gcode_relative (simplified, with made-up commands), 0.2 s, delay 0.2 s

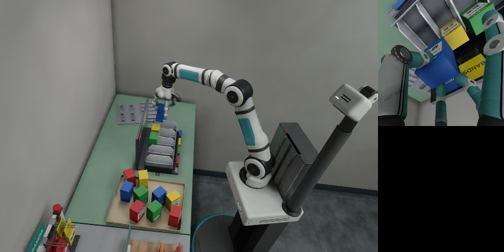R 483 -469 269, 12 -2 -99, 97 -20 12, 46, tips 0 -32 146, 90 -29 145, 18 25 146, -18 25 146, -89 -28 145. Base. Camera 654 774 1228, -21 -73 -65, -98 16 13

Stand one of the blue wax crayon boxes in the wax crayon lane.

G91 G1 X0.7 Y-3.7 Z-15.9 A0.0 B0.0 C0.0 S31.6
